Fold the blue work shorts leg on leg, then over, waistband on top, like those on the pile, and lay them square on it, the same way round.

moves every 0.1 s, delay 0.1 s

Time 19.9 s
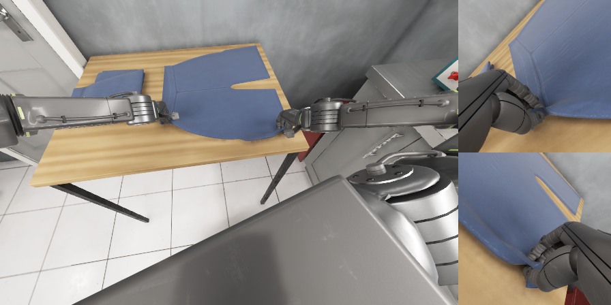C559 R546621345498600505470494595003t514534602i518549604m503551604r490548602l476549592e614545291 L442621355499600509516509402000t513461603i518450607m504453606r489459603l476458592e404542278

hold
hold
Rt500509497m500497499r500499500l500499500
hold
Ri500495498
Ri500494498
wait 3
R500497500r500499500 L500498500
R499493501500501500500 L500495500
R499488502 L500492501
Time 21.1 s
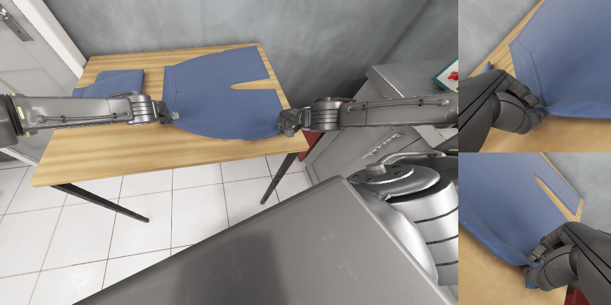C559 R546621346498600505470494595003t514534603i517549604m503551604r490546603l476548592e614544291 L442620355499600509516509402000t513461603i518450607m504453606r489459603l476458592e404541277

R499484502 L499489501
R499481502501501500500 L499487501
R499480502 L499485501
R499479503501501500500 L500485502
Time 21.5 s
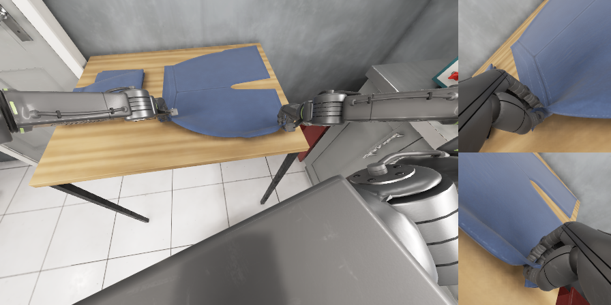C559 R545616346498600506471494596002t514534603i517549604m503550604r490546603l476548592e615543290 L442617356499600509516509402000t513461603i517450607m504453606r489459602l476458592e404540277

R499479503501501500500 L500486502
R499480503 L500486502
R499481502501501500500 L499487502
R499483502 L499488501
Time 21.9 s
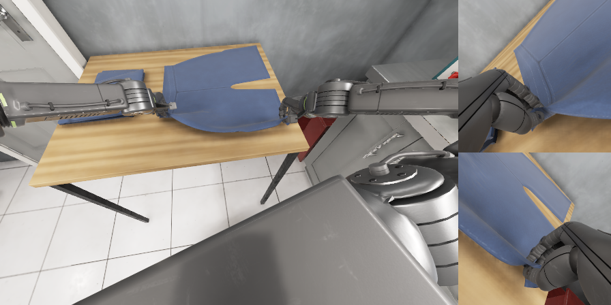C559 R545609348498600506472493596002t514534603i517549604m503550604r490546603l476548592e615540288 L442613357499600509516509402000t513461603i517450607m504453606r489459602l476458592e404537276

R499486501500501500500 L499490501e503492500
R499490501500501500500
R500495500
hold
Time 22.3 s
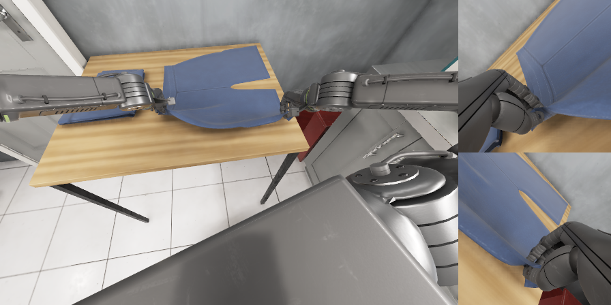C559 R545605349498600507473493596002t514534603i517549604m503550604r490546603l476548592e615539288 L442610358499600509516509402000t513461603i517450607m504453606r489459602l476458592e405535276

hold
hold
R499493502 L500497500
R499486506501501500500 L500495501
R498479511l501499500 L500493502
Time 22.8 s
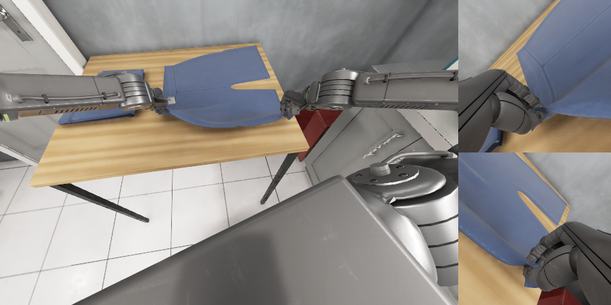C559 R545603350498600507474493596002t514534603i518549604m503550604r490546603l476548592e615539288 L442609358499600509516509402000t513461603i517450607m504453606r489459602l476458592e405534276

R498475514501501500500 L500492503
R497472517501502500500 L500491504
R497470519 L500490505
R496469521501502501500 L500490505
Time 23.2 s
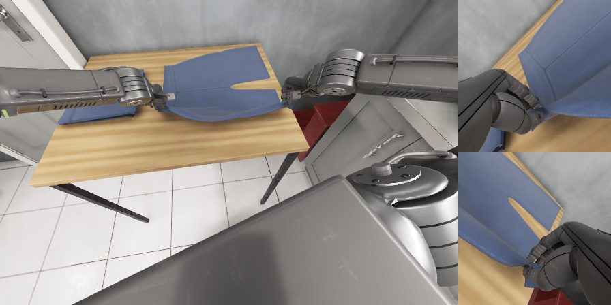C559 R544596355498600508475492597002t514534603i518549604m503550604r490546603l477547592e615540289 L442607359499600509516509402000t513461603i517450607m504453606r489459602l476458592e406534277

R496469523501502501500 L500489506
R496470525501502500500 L500489506
R496471527501503500500 L500489506
R495473528501503500500 L500489505
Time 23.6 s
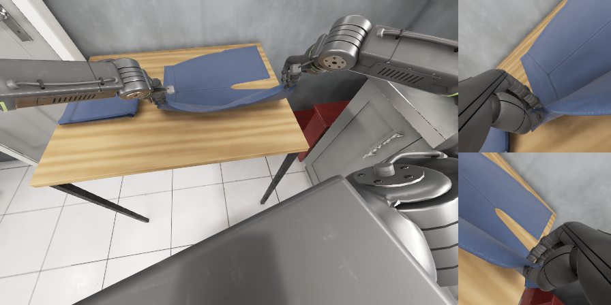C559 R543586363498600508478491597002t514534603i518549604m503550604r490546603l477547592e613546293 L443604362499600509516509402000t513461603i517450607m504453606r489459602l476458592e407532277

R495475528500503500500e479536532 L500489505
R495478527500503500500e477527531 L500490504
R496480526500503500500e479513527 L499491504
R496483523501503500500e484501521 L499492503
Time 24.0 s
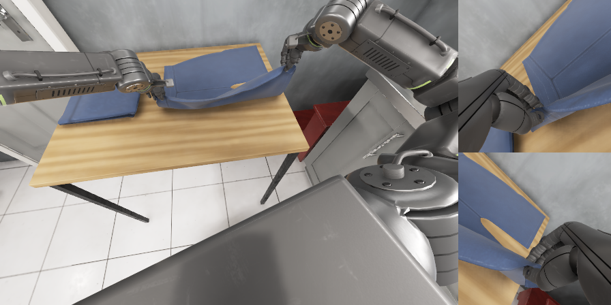C559 R542577374498600508482492598002t514534603i518549604m503550604r490546603l477547592e606559305 L443600364499600509516509402000t513461603i517450607m504453606r489459602l476458592e408531277

R497485519e486495517 L500493503
R498490512501502499500e493495510 L500495501
R499494505
R499497501
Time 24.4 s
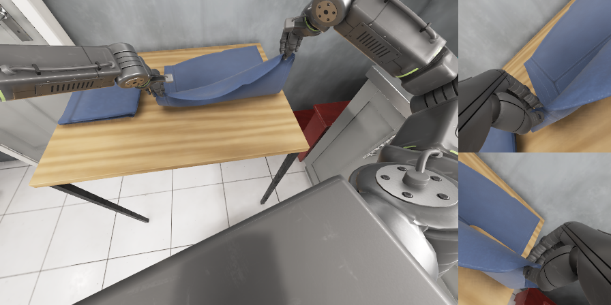C559 R541574379499600508484492598002t514534603i518549604m503550604r490546603l477547592e603557309 L443598365499600509516509402000t513461603i517450607m504453606r489459602l476458592e409531277

R499498499501500500500
hold
hold
hold
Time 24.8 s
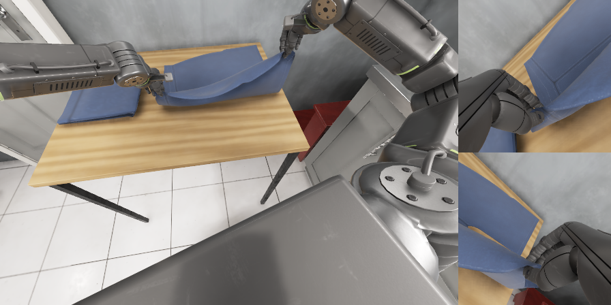C559 R541573380499600509484491598002t514534603i518549604m503550604r490546603l477547592e603557309 L443598365499600509516509402000t513461603i517450607m504453606r489459602l476458592e409530277

hold
hold
hold
hold
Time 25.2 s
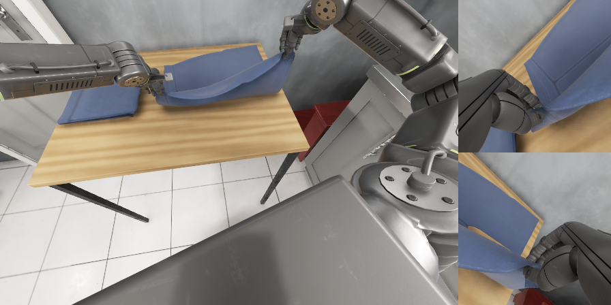C559 R541573380499600509484491598002t514534603i518549604m503550604r490546603l477547592e603557309 L443598365499600509516509402000t513461603i517450607m504453606r489459602l476458592e409530277

hold
hold
hold
hold
hold
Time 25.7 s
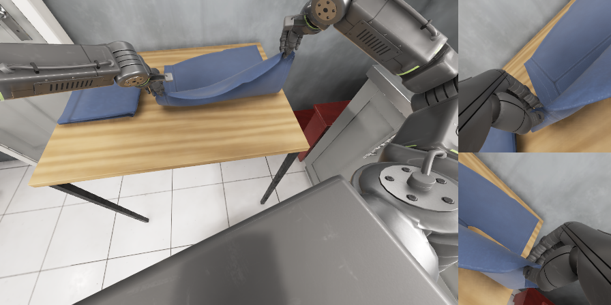C559 R541573380499600509484491598002t514534603i518549604m503550604r490546603l477547592e603557309 L443598365499600509516509402000t513461603i517450607m504453606r489459602l476458592e409530277

hold
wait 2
B504499500
B513497500
B523495500
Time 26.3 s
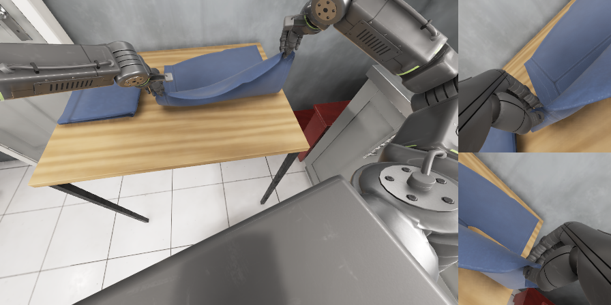C559 R541573380499600509484490598002t514534603i518549604m503550604r490546603l477547592e602557311 L443598365499600509516509402000t513461603i517450607m504453606r489459602l476458592e408531279

B532493500
B540491500
B546489500
B550488500
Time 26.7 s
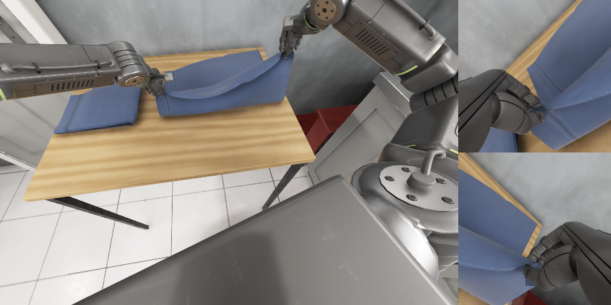C559 R541573380499600509484491598002t513534603i518549604m503550604r490546603l477547592e602557313 L443598366499600509516509402000t513461603i517450607m504453606r489459602l476458592e408531281

B552488500
B553488500
B553488500
B550489500
